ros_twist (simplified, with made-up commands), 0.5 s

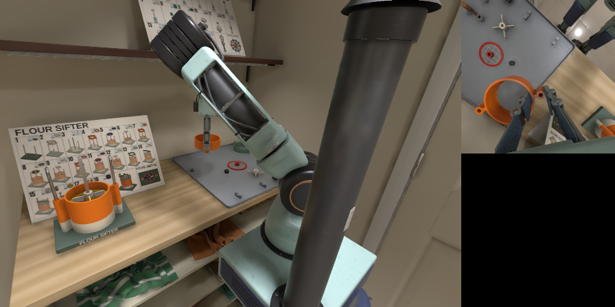R 507 -71 186, 0 0 -100, -81 58 0, 30. Base. Camera -167 374 499, 70 -59 -40, -63 -78 6

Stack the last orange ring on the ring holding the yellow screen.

twist: {linear: {x: -0.025, y: 0.221, z: 0.055}, angular: {x: -0.01, y: 0.00, z: -0.44}}
gripper: {position: 0.000}
cmd_vel: {linear: {x: 0.000, y: 0.000}, angular: {z: 0.000}}
